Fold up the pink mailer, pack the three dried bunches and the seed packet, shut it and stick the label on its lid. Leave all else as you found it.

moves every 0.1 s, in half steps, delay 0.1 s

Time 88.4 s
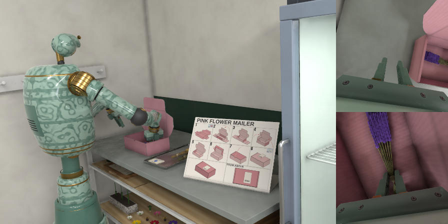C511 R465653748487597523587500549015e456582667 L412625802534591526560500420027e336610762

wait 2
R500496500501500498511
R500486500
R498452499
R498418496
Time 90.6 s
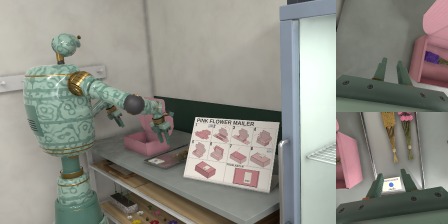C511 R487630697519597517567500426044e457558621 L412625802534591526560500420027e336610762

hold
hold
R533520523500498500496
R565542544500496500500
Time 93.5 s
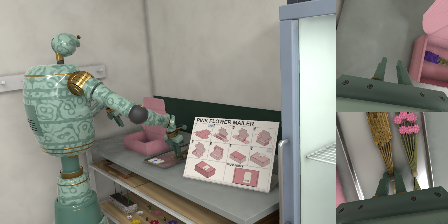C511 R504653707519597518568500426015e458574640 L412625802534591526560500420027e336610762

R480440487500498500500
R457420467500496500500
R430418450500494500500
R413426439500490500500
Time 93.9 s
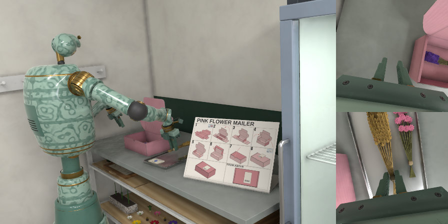C511 R495638701519596518570500428015e458565627 L412625802534591526560500420027e336610762

R406436435499488502500
R403444436499484502500
R405450444499478502500
R426466479501462503500
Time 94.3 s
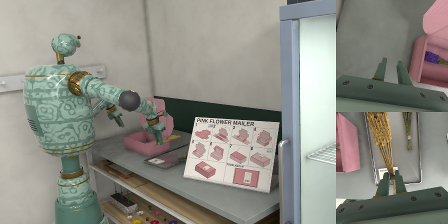C511 R477627689518596520577499436015e454553613 L412625802534591526560500420027e336610762

R452482519501448503500
R476492563499440502500
R486498596500438500500
R489500607501438498500
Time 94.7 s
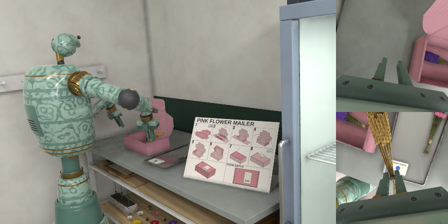C511 R468623697507597524596500471015e453551612 L412625802534591526560500420027e336610762

R484502606501438498500e534558591
R475504605501438498500
R471508605501438498500
R466514604501438498500
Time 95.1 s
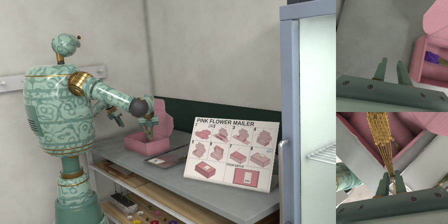C511 R463625724494597525597500524015e462567638 L412625802534591526560500420027e336611761

R466522602503440499500
R474544581503452499500
R485570552501466498500
R495588523501482498500
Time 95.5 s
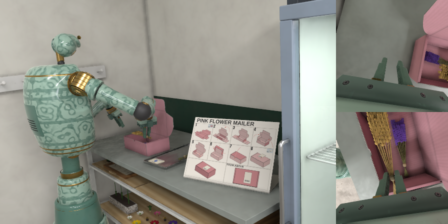C511 R457635741485597521581501558015e461576658 L412625802534591526560500420027e336611761

R502594504
R503578495
R500558496
R502530497
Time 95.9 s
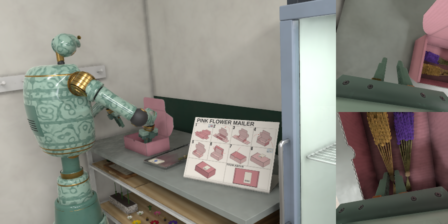C511 R457652742485597520580500560015e456583661 L412625802534591526560500420027e336611761

R501510498500500500500
hold
hold
R499494497500500500511
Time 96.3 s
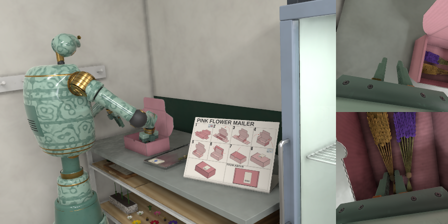C511 R457653742485597520580500560015e455583661 L412625802534591526560500420027e336611761

R499484497
R498448499
R498412496500502500500
R503396485500508500500
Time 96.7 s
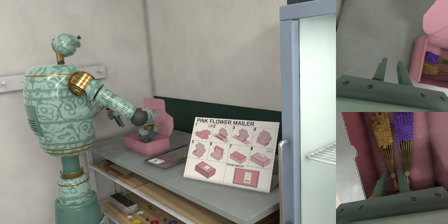C511 R457645742485597521580500560026e457581660 L412625802534591526560500420027e336611761

R509400470499516502504
R532434447499534502500
R553468425499552502503
R562486414499562502500
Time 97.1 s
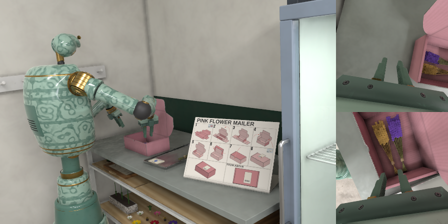C511 R462628733489597523590500543033e462572651 L412625802534591526560500420027e336611762

R562492414499564502500
R562496418500562500500
R560502422500560500505
R560502422500560500500
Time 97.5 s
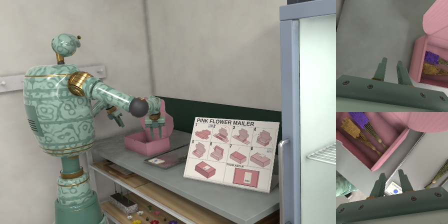C511 R478626713502596526600500491038e460563629 L412625802534591526560500420027e336611762

R556504424500560500503
R556508424497562501500
R555510426497562501503
R556514427500562500500
